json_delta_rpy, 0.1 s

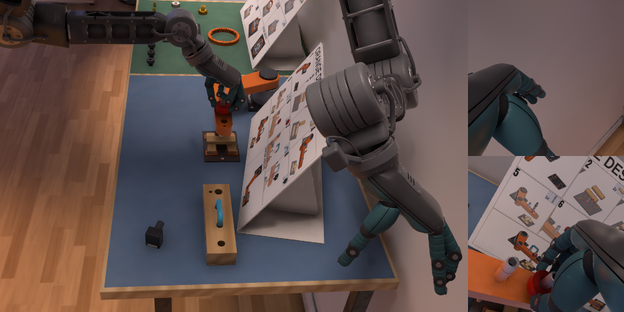R -80 90 898, 0 0 -100, 25 97 0, 28, tips 15 25 124, 25 67 125, 5 68 125, -11 43 56. L 585 240 1116, 26 -9 -96, -37 -93 -1, 96, tips 15 12 123, 21 -106 124, 4 -106 125, -13 -107 122. Camera 957 -28 1628, -75 11 -65, 9 99 7

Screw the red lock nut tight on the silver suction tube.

{"right": {"grip": 0.35, "thumb": {"thumb_x": -0.5, "thumb_y": -2.0, "thumb_z": 0.1}, "index": {"index_x": 0.3, "index_y": 2.1, "index_z": 0.1}, "middle": {"middle_x": 0.0, "middle_y": 2.3, "middle_z": 0.1}}}
